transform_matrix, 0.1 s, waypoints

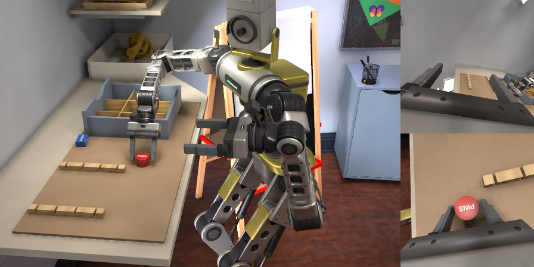R 398 -118 34, 27 51 -82, 89 -46 0, 62. L 380 377 369, 83 -55 -7, -56 -83 -1, 110. Base. Camera 688 1212 859, -31 -82 -48, -93 36 -1
right matrix: 0.382 0.886 0.265 0.398 0.726 -0.465 0.507 -0.118 0.572 -0.001 -0.820 0.034; gripper: 0.062
left matrix: 0.055 -0.556 0.829 0.380 -0.044 -0.831 -0.554 0.377 0.998 -0.006 -0.070 0.369; gripper: 0.110
base: 0.000 0.000 0.000

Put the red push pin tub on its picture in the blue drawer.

right matrix: 0.390 0.882 0.267 0.399 0.726 -0.472 0.500 -0.118 0.567 -0.001 -0.824 0.034; gripper: 0.047
left matrix: 0.055 -0.556 0.829 0.381 -0.044 -0.831 -0.554 0.377 0.998 -0.006 -0.070 0.368
